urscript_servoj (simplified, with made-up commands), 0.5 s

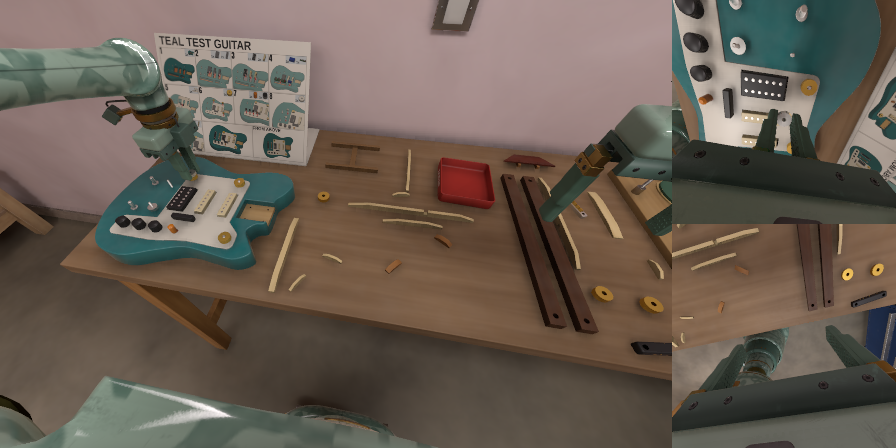R joints 116 61 -88 120 -117 126 -163, 393 -265 1121, 0 0 -100, 0 -100 0, 110. L joints 113 54 -122 78 129 -88 130, 537 416 968, 0 0 -100, 100 -8 0, 19. Torso joints 329. Base. Head 10 52. Camera 143 13 1358, 61 11 -79, 17 -98 0
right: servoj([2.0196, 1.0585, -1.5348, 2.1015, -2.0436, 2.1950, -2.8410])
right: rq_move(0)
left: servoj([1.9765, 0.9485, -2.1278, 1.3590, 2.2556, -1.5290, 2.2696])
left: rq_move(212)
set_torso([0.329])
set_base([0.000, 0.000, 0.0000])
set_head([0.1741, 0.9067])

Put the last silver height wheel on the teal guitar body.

right: servoj([2.0211, 1.0595, -1.5353, 2.1010, -2.0439, 2.1968, -2.8433])
left: servoj([1.9102, 1.0079, -2.0957, 1.1435, 2.2769, -1.5549, 2.3710])
left: rq_move(255)
set_head([0.1725, 0.9079])
